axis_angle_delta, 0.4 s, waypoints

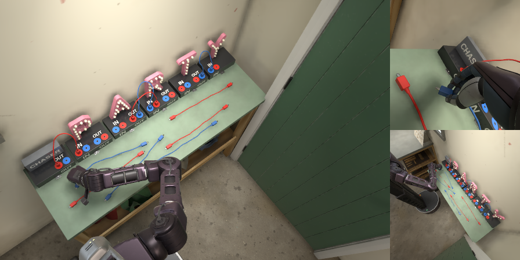R 480 -35 915, 10 0 -100, 89 45 9, 8, tips 12 27 105, 20 48 106, 5 46 105, -9 36 47, -18 35 43. Base. Camera -17 -51 2285, 26 -34 -90, -62 -78 11

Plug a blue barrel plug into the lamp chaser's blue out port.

position: 0.5 -0.3 0.9; rotation: -0.57 -0.41 0.71 18.4; gripper: 0.0; thumb: 0.2 1.4 -0.5; index: -0.2 -0.8 -0.3; middle: 0.0 -0.6 -0.3; ring: 0.0 0.0 0.0; little: 0.1 -0.1 0.1
base: 0.0 0.0 0.0
